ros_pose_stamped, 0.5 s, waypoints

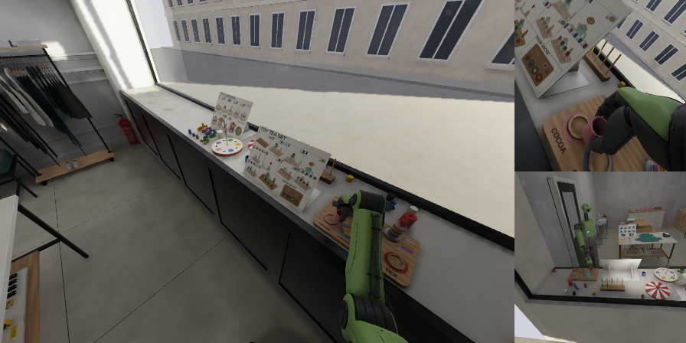R 656 -149 87, 0 -1 -100, 100 3 0, 35, tips 16 21 124, 24 71 126, 7 70 125, -10 43 56. Base. Camera 131 29 672, 73 26 -63, 34 -94 0
pose: {position: {x: 0.6563, y: -0.1490, z: 0.0866}, orientation: {x: 0.698, y: 0.716, z: -0.002, w: 0.004}}
gripper: {position: 0.0346}
thumb: {thumb_x: 0.0159, thumb_y: 0.0209, thumb_z: 0.1241}
index: {index_x: 0.0243, index_y: 0.0706, index_z: 0.1257}
middle: {middle_x: 0.0067, middle_y: 0.0703, middle_z: 0.1251}
ring: {ring_x: -0.0099, ring_y: 0.0428, ring_z: 0.0557}
base: {forward: 0.0000, left: 0.0000, turn_left: 0.000}

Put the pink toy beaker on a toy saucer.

pose: {position: {x: 0.6699, y: -0.1240, z: 0.0812}, orientation: {x: 0.674, y: 0.738, z: 0.002, w: 0.004}}
gripper: {position: 0.0208}
thumb: {thumb_x: 0.0163, thumb_y: 0.0334, thumb_z: 0.1217}
index: {index_x: 0.0234, index_y: 0.0635, index_z: 0.1243}
middle: {middle_x: 0.0064, middle_y: 0.0641, middle_z: 0.1233}
ring: {ring_x: -0.0099, ring_y: 0.0425, ring_z: 0.0561}
base: {forward: 0.0000, left: 0.0000, turn_left: -0.001}
